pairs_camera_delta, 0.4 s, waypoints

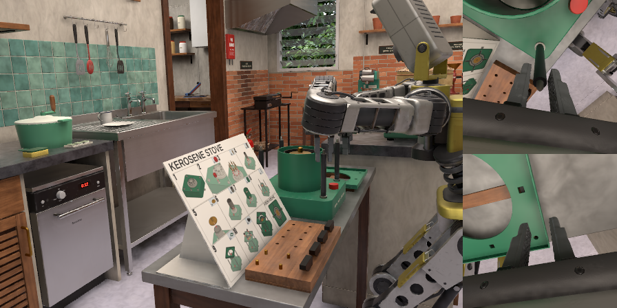R 480 -12 1666, 4 98 20, 45 -20 87, 26. L 275 11 1185, 4 98 20, 100 -2 -9, 24. Base. Camera 1207, -4 -98 -20

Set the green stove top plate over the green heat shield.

R: position x=+0 y=+0 z=+0 | L: position x=+1 y=-50 z=+13 rotation rx=-0.1 ry=-3.9 rz=-0.8
